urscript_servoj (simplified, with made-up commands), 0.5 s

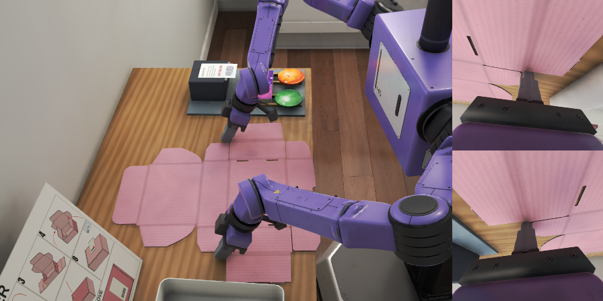R joints 112 40 55 115 -89 -73 108, 518 -149 17, 40 -5 -91, 12 99 0, 0. L joints 112 55 53 108 -88 -60 68, 567 246 18, 41 -5 -91, 12 99 0, 0. Torso joints 657. Base. Camera 555 937 980, -2 -73 -68, -99 9 -7
right: servoj([1.9554, 0.6894, 0.9642, 2.0144, -1.5502, -1.2706, 1.8924])
right: rq_move(255)
left: servoj([1.9556, 0.9532, 0.9276, 1.8851, -1.5273, -1.0547, 1.1811])
left: rq_move(255)
set_torso([0.657])
set_base([0.000, 0.000, 0.0000])

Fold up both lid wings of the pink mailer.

right: servoj([1.9402, 0.6960, 0.9804, 2.0291, -1.5773, -1.2198, 1.7569])
right: rq_move(254)
left: servoj([2.0165, 1.1036, 0.8777, 2.1270, -1.6389, -1.1932, 1.4839])
set_base([0.000, 0.000, 0.0005])
